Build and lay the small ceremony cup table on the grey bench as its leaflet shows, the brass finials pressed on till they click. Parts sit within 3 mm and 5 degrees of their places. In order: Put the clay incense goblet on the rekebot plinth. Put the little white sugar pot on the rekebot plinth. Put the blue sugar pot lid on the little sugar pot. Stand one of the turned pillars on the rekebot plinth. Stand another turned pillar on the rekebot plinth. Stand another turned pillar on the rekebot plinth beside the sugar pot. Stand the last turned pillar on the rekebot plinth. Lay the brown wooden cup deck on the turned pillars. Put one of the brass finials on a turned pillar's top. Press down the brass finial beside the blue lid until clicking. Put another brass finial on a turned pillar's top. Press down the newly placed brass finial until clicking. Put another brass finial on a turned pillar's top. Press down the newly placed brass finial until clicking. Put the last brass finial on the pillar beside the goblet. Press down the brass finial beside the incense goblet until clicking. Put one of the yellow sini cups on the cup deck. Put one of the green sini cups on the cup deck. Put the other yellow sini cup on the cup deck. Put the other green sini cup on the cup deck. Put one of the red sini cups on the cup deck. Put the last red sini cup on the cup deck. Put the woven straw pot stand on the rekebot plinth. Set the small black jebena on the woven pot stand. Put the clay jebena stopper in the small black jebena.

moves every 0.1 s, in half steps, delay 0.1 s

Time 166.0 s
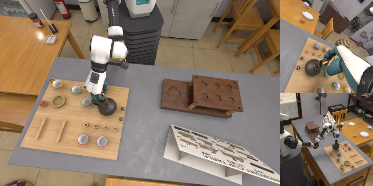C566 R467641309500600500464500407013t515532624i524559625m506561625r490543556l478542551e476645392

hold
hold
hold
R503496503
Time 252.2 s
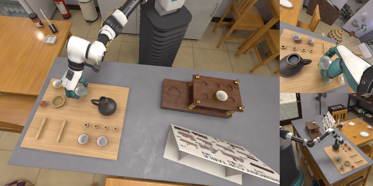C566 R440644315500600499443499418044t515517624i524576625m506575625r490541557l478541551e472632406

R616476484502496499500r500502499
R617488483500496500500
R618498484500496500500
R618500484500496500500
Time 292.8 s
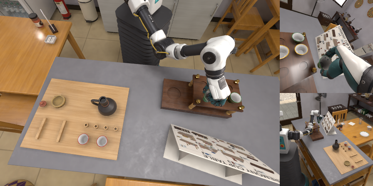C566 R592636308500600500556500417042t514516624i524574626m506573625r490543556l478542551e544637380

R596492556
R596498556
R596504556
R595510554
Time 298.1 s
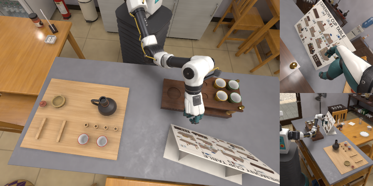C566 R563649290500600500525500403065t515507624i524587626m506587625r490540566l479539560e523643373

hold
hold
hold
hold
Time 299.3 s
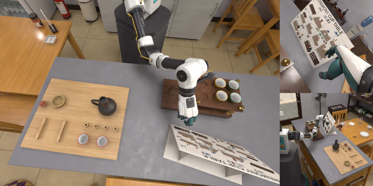C566 R559650290500600500525500403065t515507624i524587626m506587625r490540566l479539560e519644373

B493495500
B493495501
B492494500
B491494500
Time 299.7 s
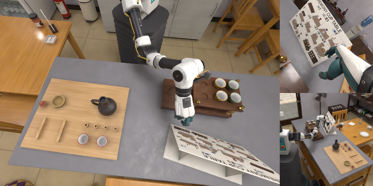C566 R556650290500600500525500403065t515507624i524587626m506587625r490540566l479539560e516644373

B491494500
B491494500
B491494500
B491494500
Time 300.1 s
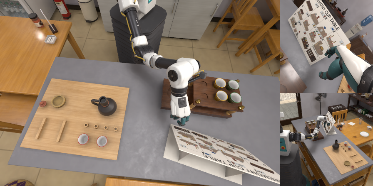C566 R551650290500600500525500403065t515507624i524587626m506587625r490540566l479539560e511644373

B491493500
B491493500
B492494501
B492494501
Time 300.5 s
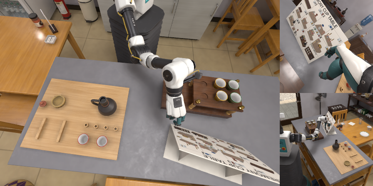C566 R546650290500600500525500403065t515507624i524587626m506587625r490540566l479539560e507644373

B492495500
B492495500
B493495500
B494495500
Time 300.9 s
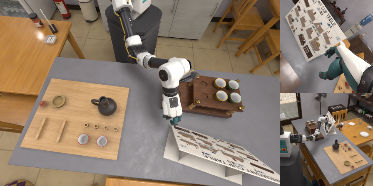C566 R543650291500600500525500403065t515507624i524587626m506587625r490540566l479539560e503644373

B495496500
B495497500
B496498500
B497498500
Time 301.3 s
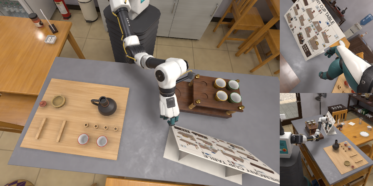C566 R540650290500600500525500403065t515507624i524587626m506587625r490540566l479539560e500644373

B498498500
hold
hold
B499500500
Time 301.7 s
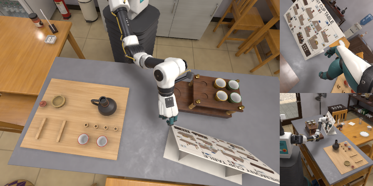C566 R540650290500600500525500403065t515507624i524587626m506587625r490540566l479539560e500644373

hold
hold
B499499500
hold
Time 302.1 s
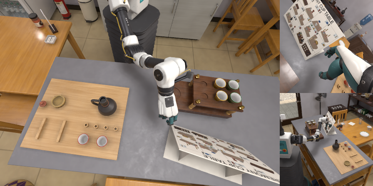C566 R539650291500600500525500403065t515507624i524587626m506587625r490540566l479539560e499644373

B498499500
B498498500
B497498500
B497498500
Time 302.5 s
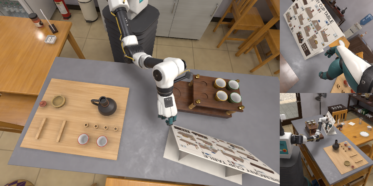C566 R538650290500600500525500403065t515507624i524587626m506587625r490540566l479539560e498644373

B497498500
B497498500
R500496503 B497498500
B497498500
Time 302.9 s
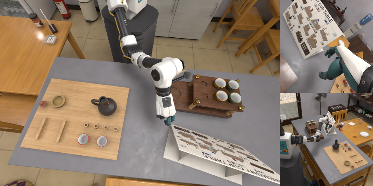C566 R536650291500600500525500403065t515507624i524587626m506587625r490540566l479539560e497644373

B497497500
B496497500
B496497500
B495497500
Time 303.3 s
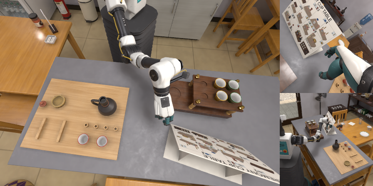C566 R535650290500600500525500403065t515507624i524587626m506587625r490540566l479539560e495644373

B495497500
B496497501
B496497500
B495497500
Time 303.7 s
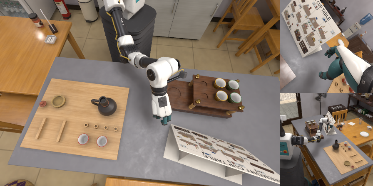C566 R533650291500600500525500403065t515507624i524587626m506587625r490540566l479539560e492644373

B495497500
B496497500
B496497500
B495497500
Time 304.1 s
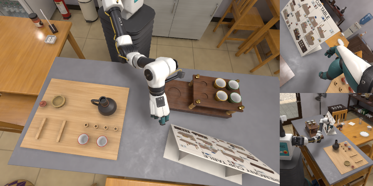C566 R530650291500600500525500403065t515507624i524587626m506587625r490540566l479539560e490644373

B495497500
B495496500
B496496500
B496497500
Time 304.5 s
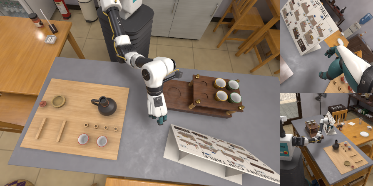C566 R527650291500600500525500403065t515507624i524587626m506587625r490540566l479539560e488644373

B496498500
B496497500
B496497500
B496497500
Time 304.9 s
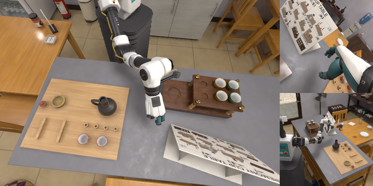C566 R526650291500600500525500403065t515507624i524587626m506587625r490540566l479539560e486644373

B496498501
B497498501
B497498500
B497498500
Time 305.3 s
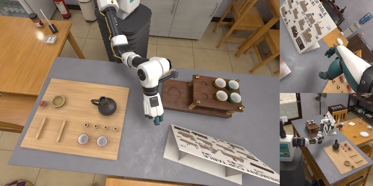C566 R524650291500600500525500403065t515507624i524587626m506587625r490540566l479539560e484644373

B497498500
hold
B498499500
B498499500
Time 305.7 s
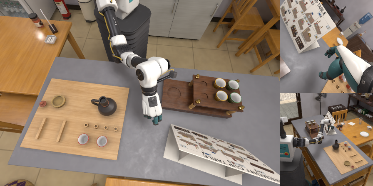C566 R523650291500600500525500403065t515507624i524587626m506587625r490540566l479539560e483644374

hold
B499499500
hold
hold
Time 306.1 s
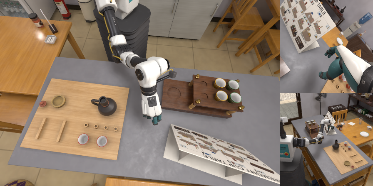C566 R522650291500600500525500403065t515507624i524587626m506587625r490540566l479539560e482644374

B499499500
B493495500
B485489500
B478485500
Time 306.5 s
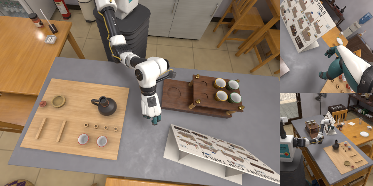C566 R519650291500600500525500403065t515507624i524587626m506587625r490540566l479539560e478644373

B478485500
B485489500
hold
hold
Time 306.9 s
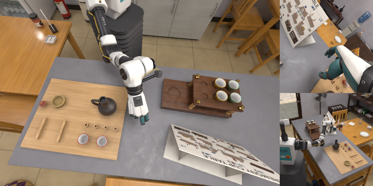C566 R509649291501600500525500403065t515507624i524587626m506587625r490540566l479539560e471644374

hold
hold
hold
hold
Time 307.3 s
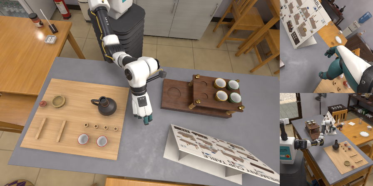C566 R512650291500600500525500403065t515507624i524587626m506587625r490540566l479539560e471644373

hold
hold
hold
R479502496500502500500
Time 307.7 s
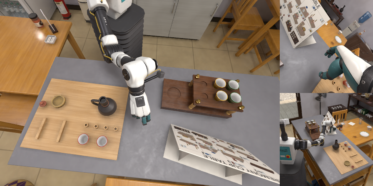C566 R511650291500600500525500403065t515507624i524587626m506587625r490540566l479539560e471644373

R454510488500506500500
R423518477500510500500
R408524472500512500500
R397528468500514500500
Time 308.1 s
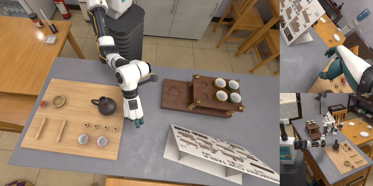C566 R499654286500600500520500402065t515507624i524587626m506587625r490540566l479539560e460645371

R394530467500514500500
R395530469500512500500
R394528467498512501500
R394530467498514501500
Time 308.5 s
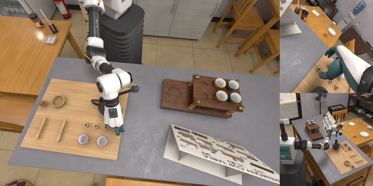C566 R478660279500600500511500401065t515507624i524587626m506587625r490540566l479539560e442644370

R394530467499514498500
R394530467499514498500
R394530467500514500500
R397530468498514501500
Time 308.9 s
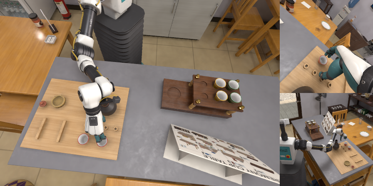C566 R455668271500600500500500400065t515507624i524587626m506587625r490540566l479539560e428640370

R397530468498514501500
R397530468498514501500
R403530473500512500500
R432530483500508500500
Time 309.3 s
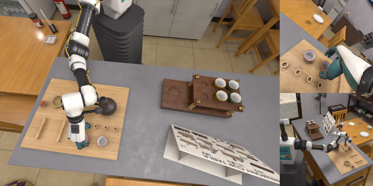C566 R438674265500600500493500400065t515507624i524587626m506587625r490540566l479539560e425636369

R462528492498506501500
R487520500
hold
hold
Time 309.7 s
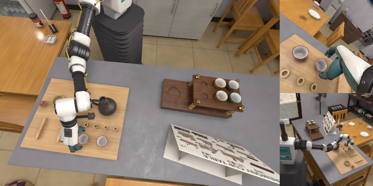C566 R433678263500600500490500400065t515507624i524587626m506587625r490540566l479539560e426636369

hold
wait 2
R498508504
R495522504
R495532504
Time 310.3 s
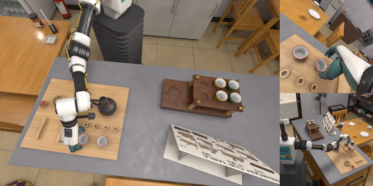C566 R433680263500600500490500400065t515507624i524587626m506587625r490540566l479539560e428637369

R497534503
R499530506
R501522507
hold
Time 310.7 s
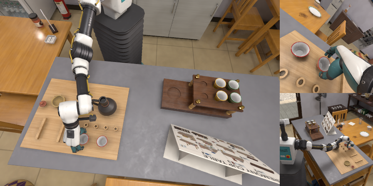C566 R432687263500600500490500400065t515507624i524587626m506587625r490540566l479539560e430639369

R499500506
hold
hold
hold
